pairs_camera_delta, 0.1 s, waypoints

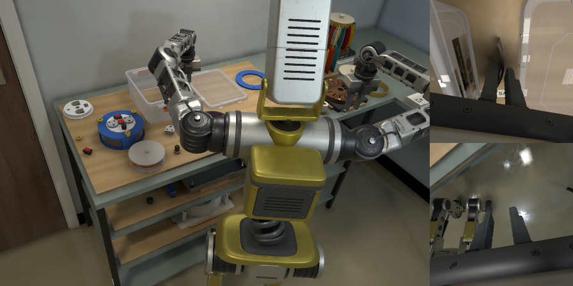R 484 -130 1280, -7 74 66, 98 -9 20, 26. L -121 -244 1512, -7 74 67, 96 -13 24, 12. Base. Camera 1705, 7 -74 -66

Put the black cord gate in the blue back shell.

L: position x=+0 y=-1 z=-1 rotation rx=-0.4 ry=-0.4 rz=+0.0 grip=-7 | base forward=+0 left=+0 turn_left=+0.0
